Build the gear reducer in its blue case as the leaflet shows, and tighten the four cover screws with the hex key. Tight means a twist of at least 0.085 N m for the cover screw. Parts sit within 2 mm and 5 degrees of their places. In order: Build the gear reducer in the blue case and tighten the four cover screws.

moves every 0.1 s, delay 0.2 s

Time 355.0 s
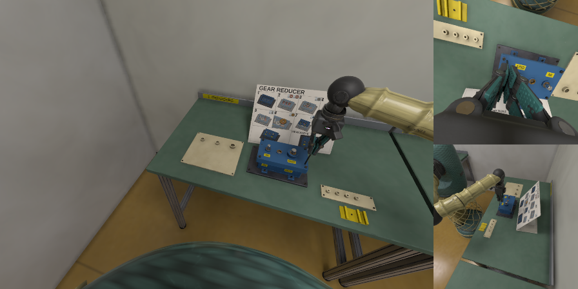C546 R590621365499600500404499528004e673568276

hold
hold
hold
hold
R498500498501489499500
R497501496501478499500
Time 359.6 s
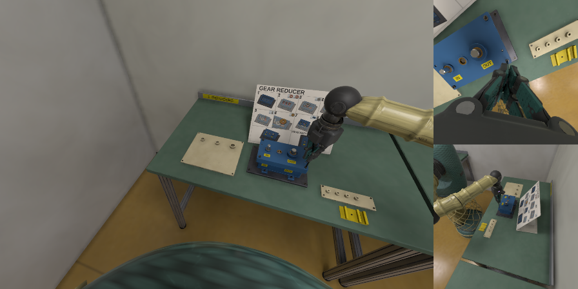C546 R588626359500600500540500409004e674566274

R501501507500552500500e498499504
R501501504501536500500
R499500498500488500500
hold
hold
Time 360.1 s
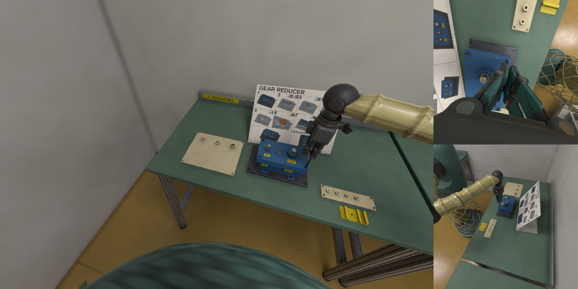C546 R588625362500600501456500410004e673565276

hold
hold
R500496500
R500491500500499500500
R505486496500495500500
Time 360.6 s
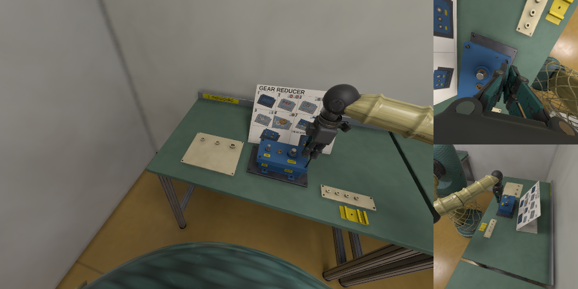C546 R588625362500600500475500403004e673564275

R510487492500490500500
R519502485499479500500e510508478
R527520480499468500500
R531530477499464501500
R531530477500466501500
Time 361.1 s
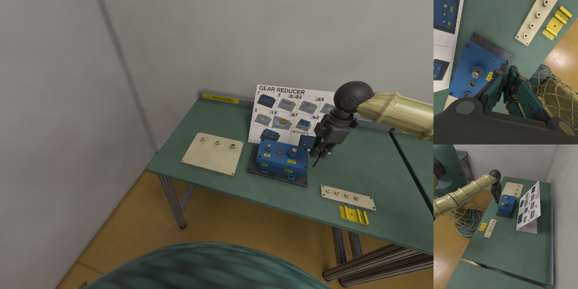C546 R594623357500600500499500400004e676564270

R530530477500466500500
R529528478500467500500
R524524482500473500500e508513469
R518518486500480500500e505511477
R509510493500488500500e502505489
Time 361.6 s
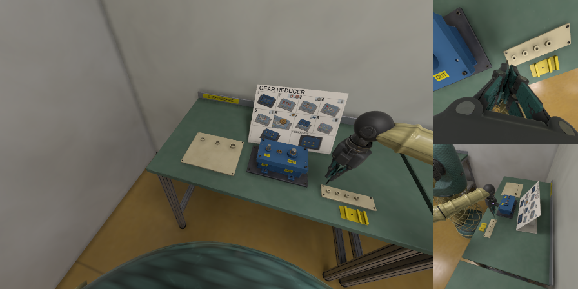C546 R611639345499600499558500419004e682571250

Re501501496
hold
hold
hold
hold
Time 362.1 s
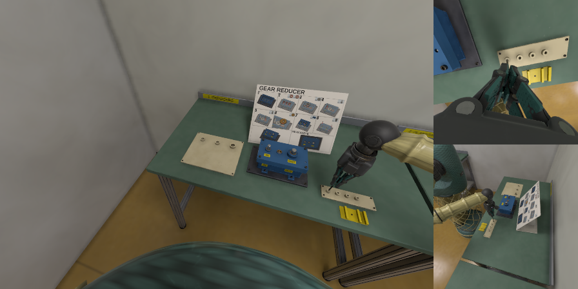C546 R614643343499600499569501428004e683574244

R499501500
R499503500
R499504499500501500500
R500505499
R500505500
